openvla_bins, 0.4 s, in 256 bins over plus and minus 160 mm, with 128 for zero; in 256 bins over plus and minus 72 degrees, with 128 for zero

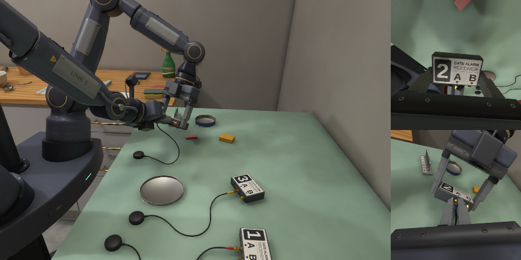R -93 -32 811, 52 13 85, 84 -25 -48, 8. L -76 -31 842, -32 95 4, 79 29 -53, 84. Camera 467, 1 -89 -46

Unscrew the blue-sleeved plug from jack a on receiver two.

127 128 127 86 117 58 0 128 128 128 128 128 128 167
